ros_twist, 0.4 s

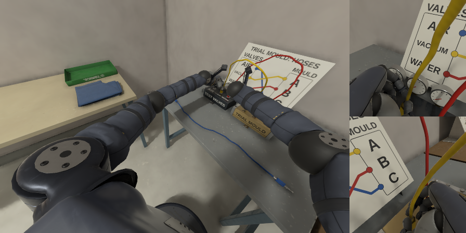R 765 -5 107, 71 8 -70, 12 -99 0, 0, tips 18 36 105, 19 55 107, 7 44 68, -10 40 60, -21 40 55. L 835 168 92, 35 -62 -70, -90 -42 -8, 0, tips 18 -37 105, 19 -52 107, 6 -45 62, -10 -43 56, -22 -42 51. Base. Camera 114 47 507, 57 40 -72, 58 -81 0

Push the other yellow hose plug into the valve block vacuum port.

right_twist: {linear: {x: 0.000, y: 0.000, z: 0.000}, angular: {x: 0.00, y: 0.00, z: 0.00}}
right_gripper: {position: 0.000}
right_thumb: {thumb_x: 0.000, thumb_y: 0.000, thumb_z: 0.000}
right_index: {index_x: 0.000, index_y: 0.001, index_z: 0.002}
right_middle: {middle_x: 0.000, middle_y: 0.000, middle_z: 0.003}
right_ring: {ring_x: 0.000, ring_y: 0.003, ring_z: 0.004}
right_little: {little_x: 0.000, little_y: 0.001, little_z: 0.002}
left_twist: {linear: {x: 0.000, y: 0.000, z: 0.000}, angular: {x: 0.00, y: 0.00, z: 0.00}}
left_gripper: {position: 0.000}
left_thumb: {thumb_x: 0.000, thumb_y: 0.000, thumb_z: 0.000}
left_index: {index_x: 0.000, index_y: 0.000, index_z: 0.000}
left_middle: {middle_x: 0.000, middle_y: 0.000, middle_z: 0.000}
left_ring: {ring_x: 0.000, ring_y: 0.000, ring_z: 0.000}
left_little: {little_x: 0.000, little_y: 0.000, little_z: 0.000}
cmd_vel: {linear: {x: 0.000, y: 0.000}, angular: {z: 0.000}}
